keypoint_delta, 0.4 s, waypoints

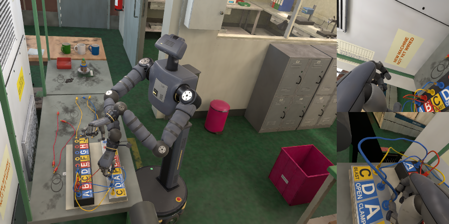R -154 1179 1079, 16 98 -7, -43 0 -90, 0, tips 17 36 107, 19 55 109, 7 44 69, -10 40 61, -21 40 55. L -259 981 1120, -10 80 -59, 90 32 29, 36, tips 16 -12 111, 15 -82 112, 6 -43 74, -10 -40 66, -22 -39 59. Base. Camera 1237, 8 55 83, 99 -14 0

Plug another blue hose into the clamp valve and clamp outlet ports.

R498511500502500505498500497t504525483i506476481m500500496r500501496l500501497 L500500500504501501496498499t499501501i500500500m500500500r500500500l500500500 B500500500
